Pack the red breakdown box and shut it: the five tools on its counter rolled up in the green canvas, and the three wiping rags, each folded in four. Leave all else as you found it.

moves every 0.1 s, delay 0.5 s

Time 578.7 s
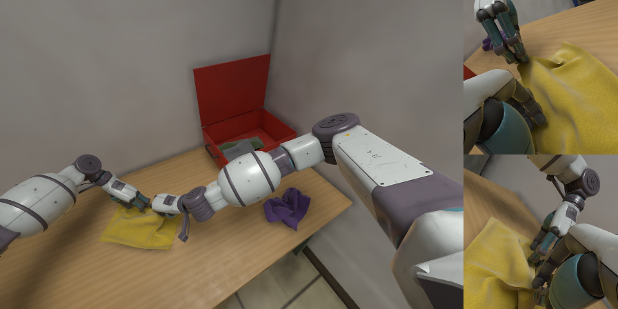C546 R434674333477596518410472533000t520554651i530570654m507562651e574585345 L393685348504600500401504517040t521473652i530413654m506411654e352608251 E488545

R499501504497498493500 L495503500499500495500t500501501i500502500m500503500
R499501505497498493500 L496504500t500499500i500504500
R499501504498498493500 L497505500t501499500m500501500
R500502504498498493500 L497504500t501492498i500507498m500503499
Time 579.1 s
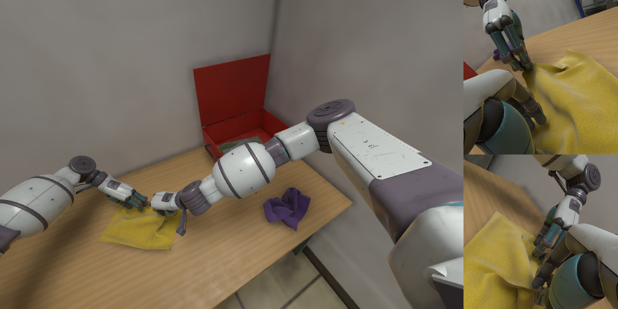C546 R434675335484598514407480531000t520554651i530570654m507562651e568576348 L392684348517599498403517516040t521471653i530410655m506410654e354610251 E488545

R500501504498498493500 L497504500t501501501i500503500m500503500
R500501504497498493500 L497504500499500499500t501500501i500504500m500505500
R499501504497498493500 L497503501
R499502504498498493500 L497503500t500501501i500505500m500505500
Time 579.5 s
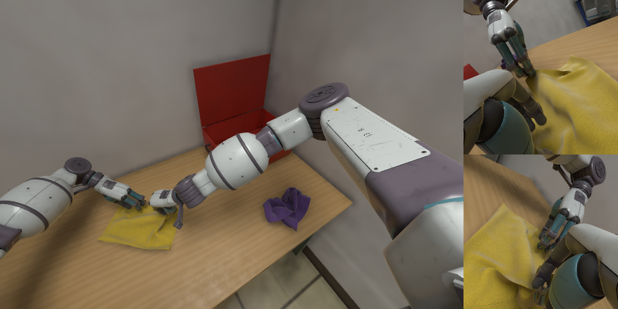C546 R434675336493599510405490529000t520554651i530570654m507562651e561567351 L391684348524597497404525516036t521468653i530412655m506412654e355611252 E488545

R500502505498498493500 L497503500t500501501m500505500
R500501503498499495500e484485500 Lt500503501i500501500m500501500
R499500502499499497500 L498503500500500500500t501495499i500506498m500502499
R500500500 Lt500504501i500501500m500501500
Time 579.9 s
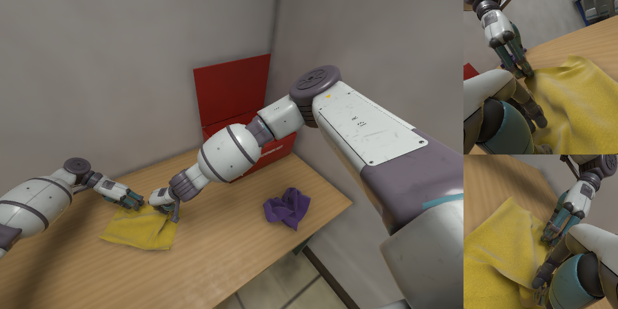C546 R435676337502600507404500526000t520554651i530570654m507562651e553557352 L390684348525597497404525516025t521462652i530417655m506415654e355611253 E488545

L500502500t501502501i500501500m500501500
Lt501496499i500504499m500503499
Lt500505502i500498501m500501501
Lt500507502i500497501m500500501
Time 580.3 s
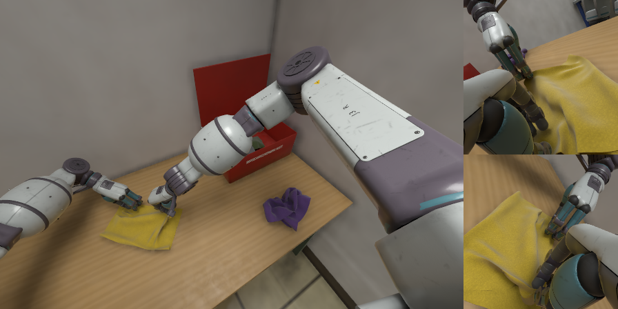C546 R435676339510599505403509524000t520554651i530570655m507562651e544549352 L389684348525597496405526516017t521459652i530421655m506420654e356611254 E488545

R499501500 Lt500509503
Lt499509502
Lt499510502
hold
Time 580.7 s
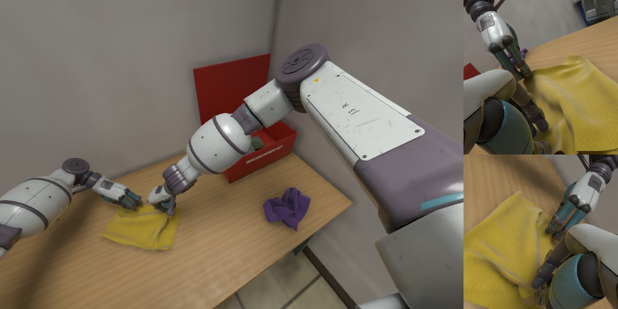C546 R435676339511599504403510523000t520554651i530570655m507562651e543548352 L389684348525597496405526516013t522457652i530425654m506422654e356611253 E488545

Lt499510502
Lt500510502
Lt500511502
R500501501499500498500e497499499
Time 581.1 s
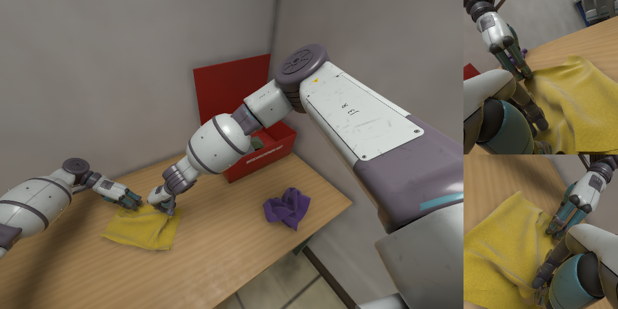C546 R435676339511599504403510523000t520554651i530570655m507562651e543548352 L389684348526597496405526516017t521459653i530422655m506422655e355611253 E488545

R501502503499500495500e491495499
R501503505498499492500e484491498 Lt500511502
R501506506497499490500e481492498
R499507508496499490500e481496498
R497508508496499492500e483500498
R495508508497499496500e491507499
R493507507498499500500e500514500
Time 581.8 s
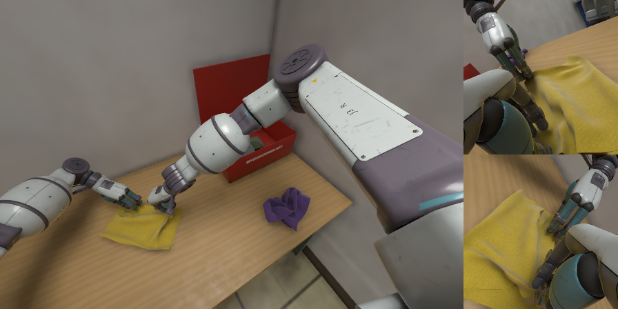C546 R435677339514599504404513523000t520554651i530570655m507562651e541548352 L389684349525597497405526516019t521462653i530422655m506422655e355611254 E488545

R493507505499500502500e507519501
R493507504500500503500e510521501
R491506503500500505500e511522500
R490507503500500505500e512523500
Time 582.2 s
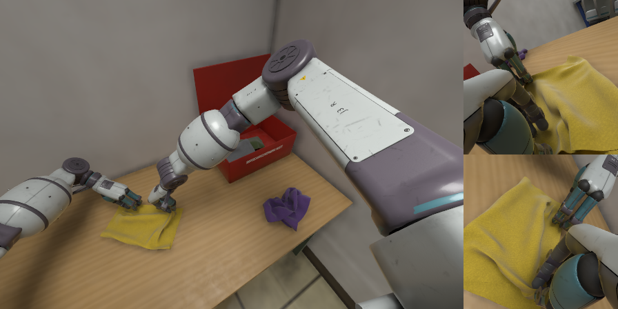C546 R436679341526597499406526520000t520554651i530570655m507562651e534546351 L389684348525597497405526516020t521462653i530422655m506422655e355611253 E488545

R490506502500500506500e512523499
R492507501500500506500e513524499 Lt500509501
R492504502500500505500e513522499
R494504502500500504500e511520499
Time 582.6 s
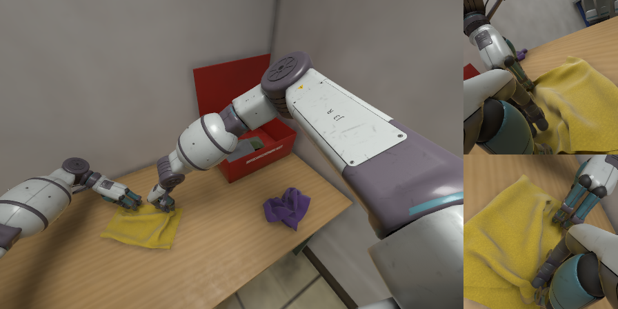C546 R433682343525597497405525519000t520554651i530570655m507562651e535553351 L389684348525597497405525516020t521462653i530422655m506422655e355611253 E488545

Re507513499 Lt500508501
R498501501
hold
Lt501507502
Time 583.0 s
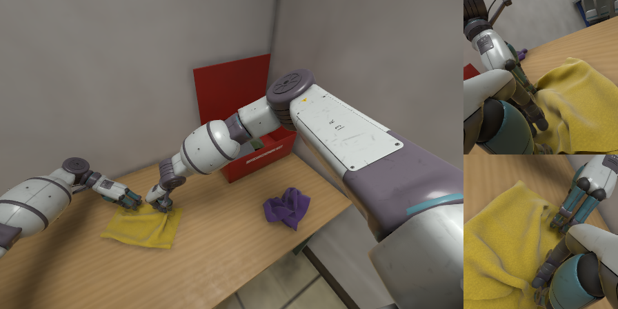C546 R429684344517598497403518519000t520554651i530570655m507562651e540561351 L389684349525597497405525516021t521463653i530422655m506422655e355611254 E488545

hold
R500501500501500503500
R501502500501500507500 L499506500
R503503500502500510500
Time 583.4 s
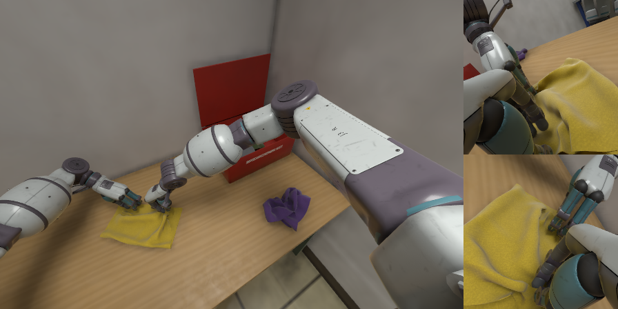C546 R428685344514599497403514519000t520554651i530570654m507562651e543567351 L389684349525597497405525516021t521463653i530422655m506422655e355611253 E488545

R503503500502500511500 L500506499t501507502
R502503500502500512500
R501503500502500512500
R502503500502500510500t505520492i500482493m500498500
Rt503509497i500489496m500502501 Lt501508501
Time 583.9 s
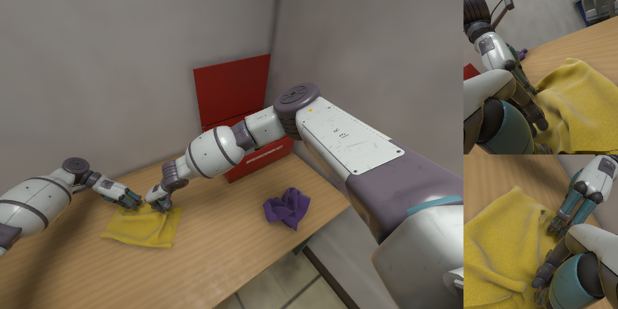C546 R428685344510599498402510519000t520554651i530570654m507562651e546569351 L389684349525597497405526516020t521462653i530422655m506422655e356611254 E488545

R501502501t502495501i500498499m499507502
R500501501500500501500t501490502i499501500m499509503
Rt502489502i499501500
R501501501t502489502i499504500m500507502
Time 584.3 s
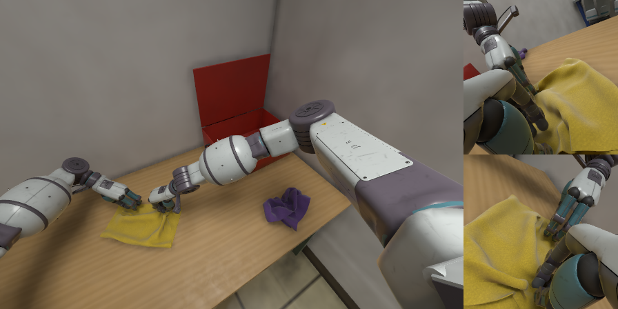C546 R428686344494600501402494519000t520554651i530570654m507562651e558580348 L388684349525597497405525516020t521462654i530422655m506422655e355611254 E488545

Rt501489502m500506501
R502502500500500501500t501489502i500503500
R502502500t500490501i500502500
R503502500500500500500t500489501i500503500m500502499
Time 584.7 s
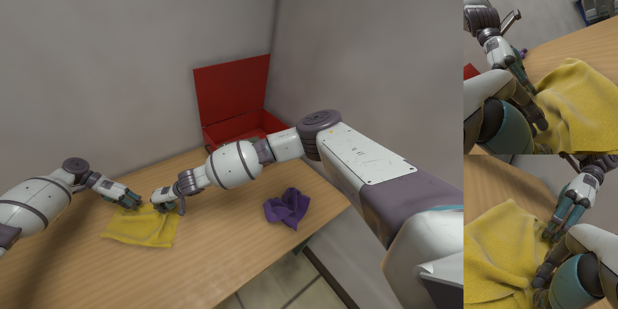C546 R428686344489599502403489519000t520550652i530570654m506568653e563584346 L388684349525597497405525516020t521462653i530422655m506422655e355611254 E488545

R503502501t500489501i500503500
R503503501t500489501i500504500m500503499
R503503501t500490501i500504500m500503500
R503503500t500489501i500504500m500504500
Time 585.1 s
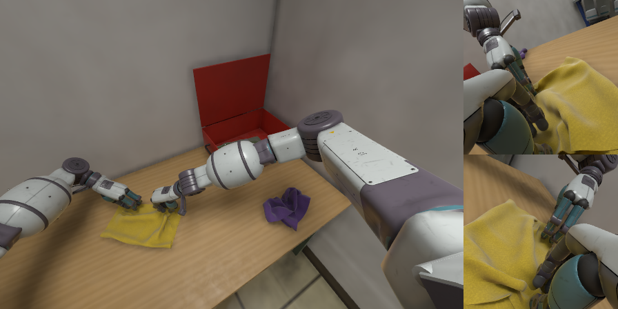C546 R428686344488599502403488519013t522542653i529574654m506576655e563585346 L388684349525597497405525516020t521462653i530422655m506422655e355611254 E488545

R504503500500500499500t500489501i500504500m500504500
R504503500t499489501i500503500
R503503501t499488500i500504500m500504500
R503503501e500496501
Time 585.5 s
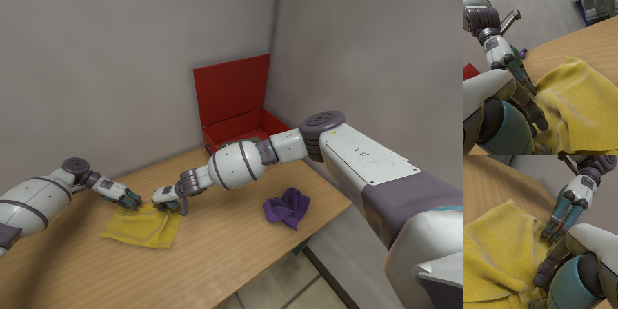C546 R429686344488599503403488519022t522536653i530578654m506578654e565585346 L388684349525597497405525516020t521462653i530422655m506422655e355611254 E488545

R503503501t499489500i500504500m500504500e500496501
R504503501t500490501e501498501
R504503500499500499500t500491501i500504500m500504500e502500500
R504503500
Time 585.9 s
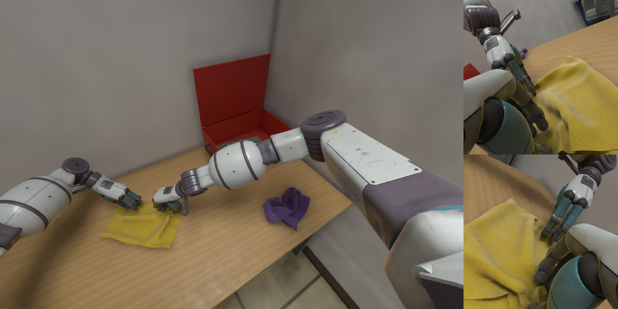C546 R431686344489599503403488519032t522530653i530583654m505583654e565584346 L388684349525597497405525516020t521462653i530422655m506422655e355611254 E488545

L500506500t502507501
Rt500495501
R501503501t500496501
Rt500497501
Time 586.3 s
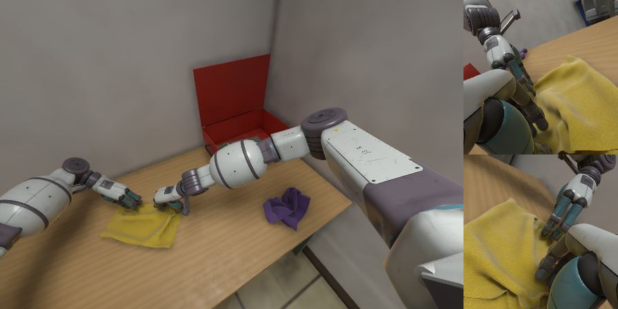C546 R432686344489599503403489519042t521524652i530587654m505587654e566583347 L388684349525597497405525516020t521462653i530422655m506422655e355611254 E488545

Rt500497501
Rt500498500 Lt502508502
R501505501t500498500 L500505499
R501506501t500499500 L501504499499500501500i500499500m500499500
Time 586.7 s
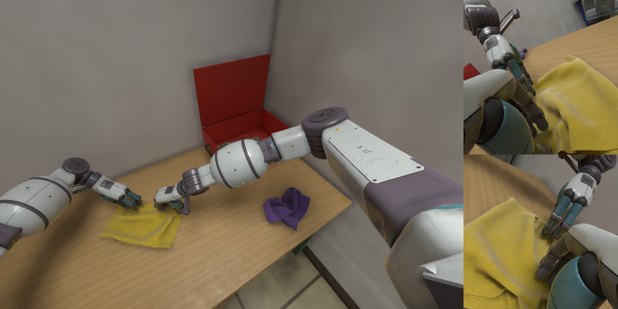C546 R432686344490599502402490519048t521522653i530590654m505590654e566582347 L388684349525597497405525516020t521462653i530422655m506422655e355611254 E488545

L501504499500500502500t501508502
R500506501t499499501 L500503499500500503500t502509502i500498500m500498500
Rt499499501 L497504500m500498500
Rt499500500 L495504502499499501500
Rt499500500 L494504503500498501500t501510501i500498500m500498500
L494504504500498502500t501509501i500499500m500499500
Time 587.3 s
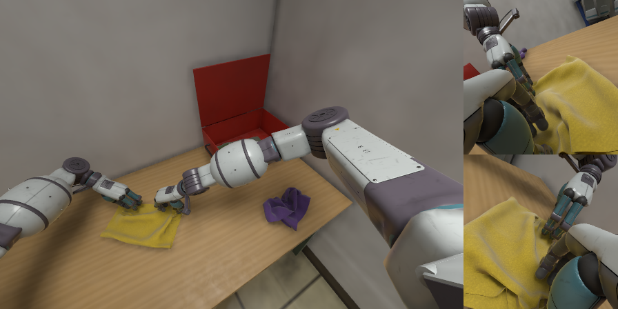C546 R433686344490599502402490520046t522523653i530590654m505590654e566582347 L389684349524597497404524516022t521464653i530421655m506421655e355611254 E488545

Rt499500500 L493504503t500512501i500497500m500497500
L493503503500499501500t499510501i500499500m500499500
Rt499500500 L493503503500498501500t499514500i500496500m500497500
L493504504500498502500t499511500i500499500m500499500
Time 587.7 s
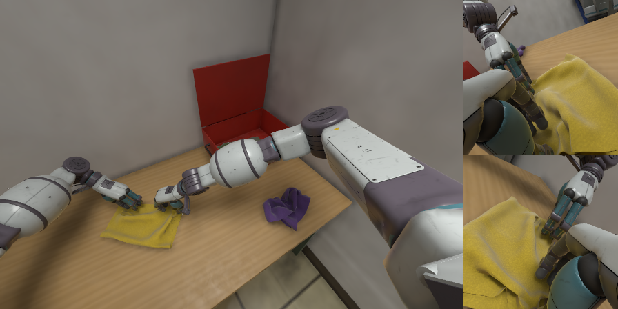C546 R433686344491600502402490520045t522524654i530590654m505590654e566582347 L388684349522598497404522515024t522464654i530420655m506419655e355610253 E488545

L493504504500498502500t499513500i500496500m500496500
L494503503i500498500m500498500
Rt500500501 L494503503500499501500t498512501i500496500m500496500
L493503503500498502500
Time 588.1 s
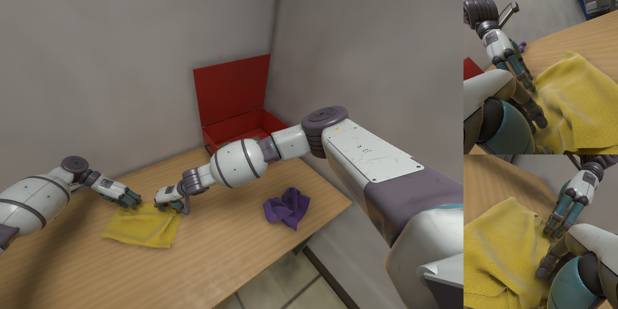C546 R433686344491600502402490520044t521525653i530590654m505590654e566582347 L386684350520598498403520513030t523468654i530417655m506417655e354610253 E488545

L493504503t499511501i500497500m500497500
Rt500499500 L494504503t499509500
L495504502499499501500
Le498497501
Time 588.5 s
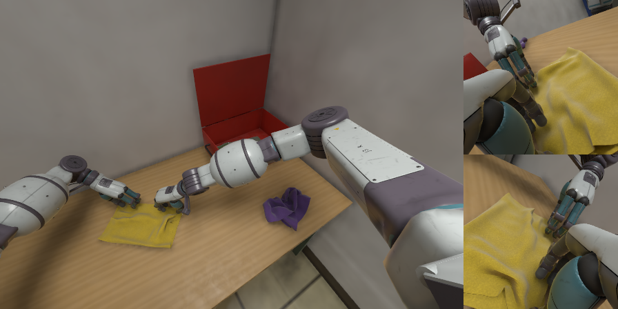C546 R433686344490600502402490520044t521526653i530590654m505590654e566582347 L384684351518598499402518511040t522474653i530413655m506414655e354610253 E488545

Lt499507501
Rt500497500 L498503501t499506501
hold
R500505500 L498504503
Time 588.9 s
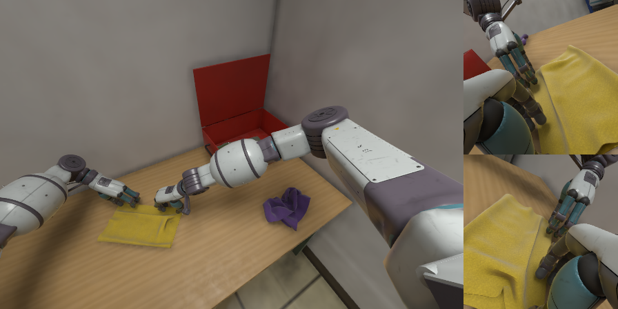C546 R433686344490600502402490520042t521527654i530590654m505590654e566582347 L382684352516599499402516510046t522477653i530410655m506410655e354609254 E488545

Rt500496500 L498504506500499500500t499505501
L498504510500498500500
L499504512500497500500
L501504513500497500500t497506500
Rt501496501 L502504513500497500500t497506500
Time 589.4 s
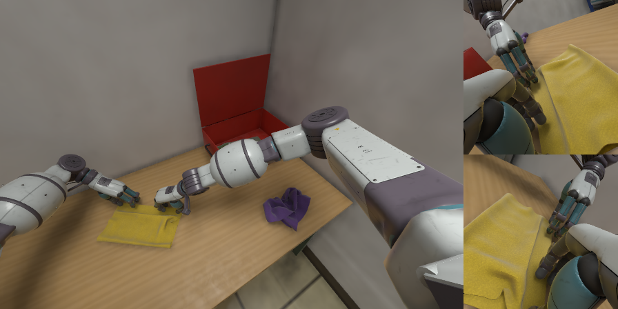C546 R433686344490600502402490519042t521527653i530590654m505590654e566582347 L382684352515599499402516509046t522477653i530410655m506410655e353608254 E488545

L502504513
Rt501495501 L501504513500498499500t497505500
L502504513500497499500
Rt501495501 L503504513500497500500t496505500
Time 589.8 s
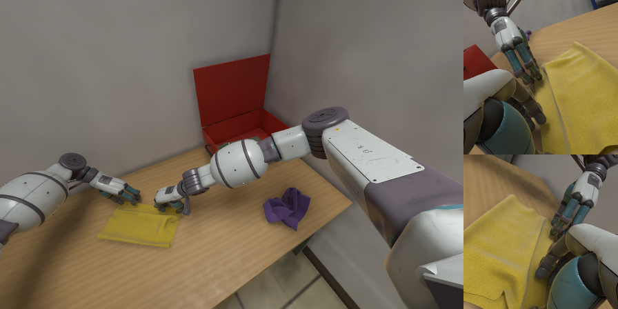C546 R433686344490599502402490519043t521527652i530590654m505590654e566582347 L382684355515599499401515506044t523475654i530410655m506410655e355608256 E488545

L503504513501498500500
L503504513501498500500
Rt501494501 L503504513500498500500t497504501
L503504513500497500500
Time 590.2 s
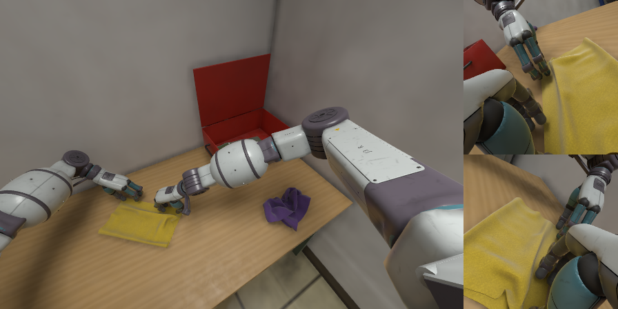C546 R433686344490599502402490519043t521527653i530590654m505590654e566582347 L383684360516599499401516503044t522475653i530410655m506410655e357609260 E488545

L502504510
hold
Rt501494501 L500504502
Rt501494502 Lt496504500
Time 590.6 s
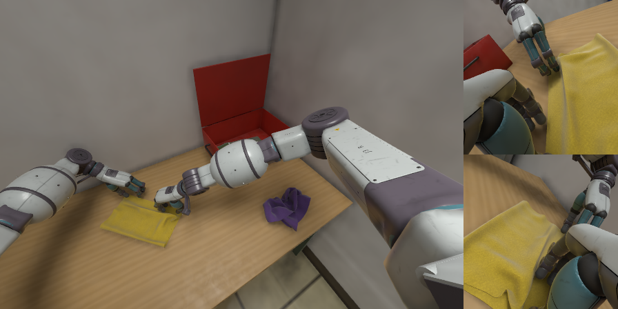C546 R433686344490599502402490519043t521527653i530590654m505590654e566582347 L385684365516599501401516499044t522475653i530410655m506410655e359610263 E488545

hold
R501504500t502493501i500501500m500501500 L499503501i500499500m500499500
R501499500500500500500t502492501 L499497500500499500500t497505500
R501493500500500499500 L499491497500497501500i500499500m500498500
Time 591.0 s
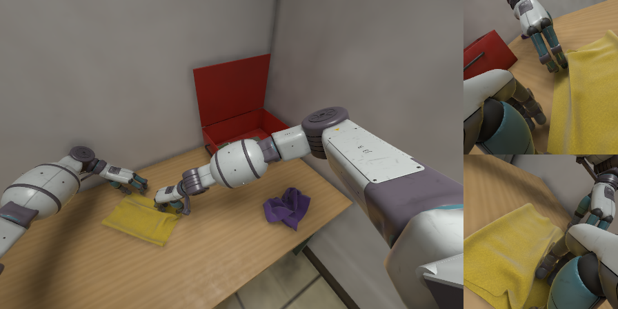C546 R433686344490599502402490519043t521526653i530590654m505590654e566582347 L386684368515599501401515497044t522475654i530410655m506410655e361610265 E488545

R500484499500500498500t501492500i500502500m500502500 L498481494500494503500t499505500i500499500e484490482
R499477498499501498500t499500499 L498475489500491503500t502500500i500499500e479486475
R498479498499501498500i500503500m500503500 L497477483500487503500t503499500i500498500m500498500
R499488498499500498500t499503499 L496485478499484502500i500498500
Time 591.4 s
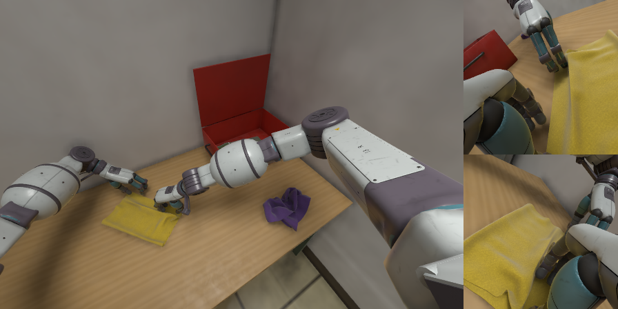C546 R433685344490599502402490519044t521526654i530590654m505590654e566582347 L386684368515599501401515497044t520475653i530410655m506410655e361610265 E488545

R498493501t499500499i500503500m500503500 L494490477499482502500t501500500i500497500m500498500
R497494504499499499500 L493491478499480501500t501500500i500499500
R497496504i500502500m500502500 L493494477499480500500t500501500i500498500m500498500
R497496504499500499500t500499500i500502500m500502500 L493495477499480500500i500499500
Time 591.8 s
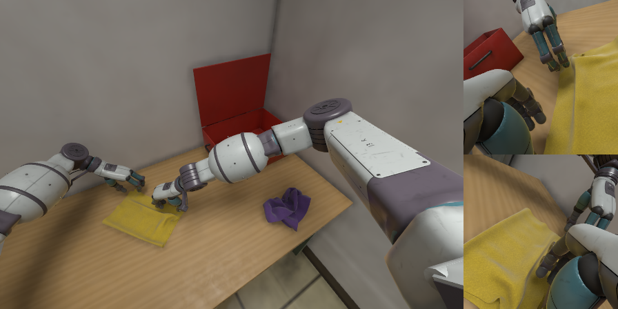C546 R433678344492600502402492520053t522519654i530592654m505592654e566577348 L385676365511599502401511487050t519479653i530408655m506408655e355606258 E488545

R498497503499500499500t500498500 L492495478499481500500t500502500i500498500m500498500
R498497504499499499500i500502500 L493496479499481500500t500501500i500499500m500499500
R498499504498499500500m501501500 L493497480499480500500t500502500i500498500m500498500
R496499504t500499500m501502500 L494497480500480500500t500501500i500499500m500499500
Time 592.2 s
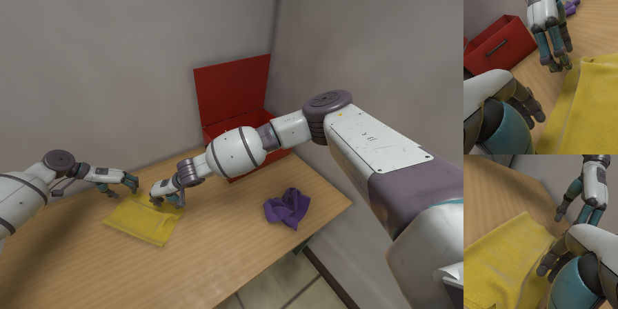C546 R432675344494600501402494519055t521520653i530595654m505596654e564572349 L383671356506600503408507462052t521479653i530406655m506406655e346602242 E488545

R497499504t500499500i500501500 L494497480500481500500t500503500i500498500m500498500
R497498504499499500500t500498500i500502500 L495498481499481500500t500501500i500499500m500500499
R497499505m500501500e489486503 L496498482499481499500t500502500i500497500m500498500
R496500505499499499500e488486503 L498498483499481499500i500499500m500499500
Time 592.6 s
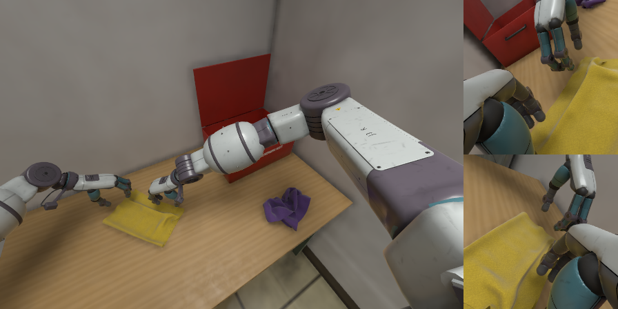C546 R431674346495600500402495519059t521518653i530597654m505597654e562568350 L380669348505600502421505439055t521480653i530404655m506404655e339595227 E488545

R496500505499499499500t500499500i500501500m500501500 L499500483499481499500t501503500i500498500m500497500
R497500505t500498500i500501500m500501500 L500500485500480500500t501501500i500499500m500499500
R497499504498500500500i500502500m500502500 L503500486500480499500t500502500i500498500m500498500
R497501503498500500500 L505499487499481499500t500501500
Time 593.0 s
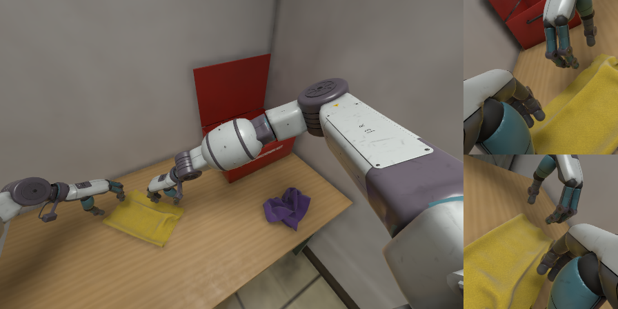C546 R430673348495600498402495518062t521517653i530599654m506599654e560565351 L377668341504600502441504419059t521482653i530402655m506403655e335587215 E488545

R496500504499499500500t500498500i500502500m500502500 L507500488499481499500t500503500i500497500m500497500
R495501504 L508501490499481499500t500501500i500499500m500499500
R493500502499499500500t500498500i500502500m500502500 L510502490499481499500t500503500i500498500m500498500
R493501502i500501500 L511502491499480499500t500501500e501504496
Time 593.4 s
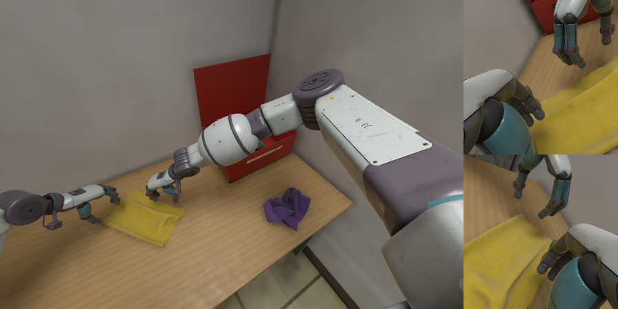C546 R429673349496600497402496517064t521515653i530600654m506600654e556561352 L377667334504600503465504406063t521484653i530400655m506400655e333578207 E488545

R492501502499499499500t500498500i500502500m500502500e488497500 L512502492500480499500t500502500i500498500m500498500
R491501501498499499500i500501500e490502499 L513502493500480499500
R490501500t500498500i500502500m500502500e493506499 L513504492500481498500t500503500i500498500m500498500
R490501501499500500500i500501500m500501500e495509499 L513503493500481498500t500502500
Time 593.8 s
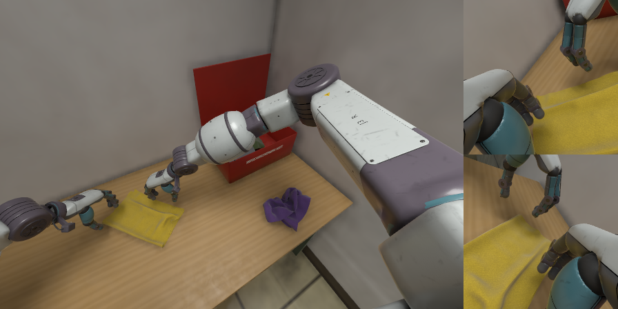C546 R427672351495600495401496516068t521514653i530602654m506602654e552558352 L380667330505600503491503400067t521486653i530398655m506398655e332576203 E488545

R490501500499499500500t500498500i500502500m500502500e495511499 L514504494500481499500t500502500i500498500m500498500
R489501500i500501500m500501500e495512498 L515504495500480499500t500502500i500498500m500498500
R488500500499499500500t500498500i500502500m500502500e495512498 L514504495500480499500t500502500i500498500m500498500
R488502499i500501500m500501500e494513498 L513504496500480499500i500498500m500498500
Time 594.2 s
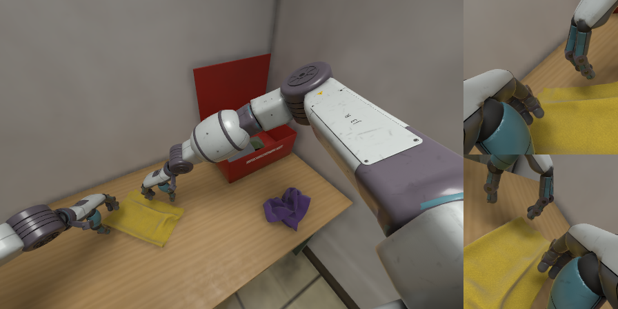C546 R423673351497600493401498515072t521512653i530604654m506604654e548557352 L385668326506600504519503402071t521488653i530396655m506396655e333579202 E488545

R488502500499500500500t500498500i500502500m500502500e493511499 L513506497500481499500t500502500i500498500m500498500
R489502501 L513506499500481500500t500502500i500498500m500498500
R488503501499499500500t500498500i500502500m500502500 L512507500499481500500
R489506500 L512509501499481500500t500502500i500498500m500498500
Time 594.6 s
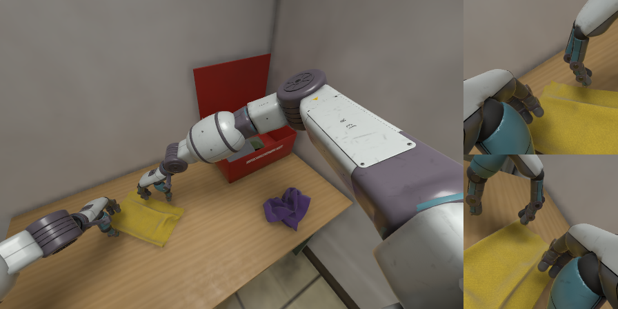C546 R419673351497600491401498514075t521510653i530606654m506606654e546561352 L390669324508599507545503411075t521490653i530394655m506394655e335587202 E488545

R488508499t500498500i500502500m500502500 L511513502499481500500
R488510500500499501500i500501500m500501500 L511516502500481500500
R489510500i500501500m500501500 L510515502499484501500t500501500
R491509500i500501500 L508513502499488501500
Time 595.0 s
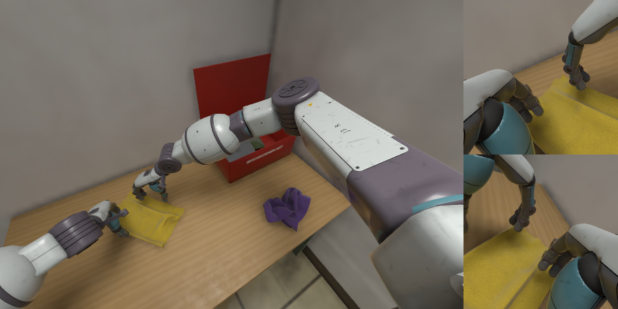C546 R415673351497599490401498514079t521508653i530608654m506608654e543564351 L395670323507599510567502426080t521492653i530392655m506392655e341600204 E488545

L505507502499493501500
hold
hold
R500501500
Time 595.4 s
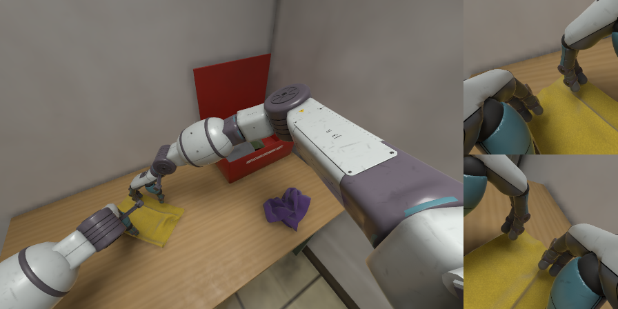C546 R410677351497599489401498512082t521507653i530609654m506609654e538568350 L398675324506599512584502446083t521493654i530390655m506390655e350616208 E488545

R500501500
R500502500 L500502500
R500504500 L500505500
R500509501 L500509500
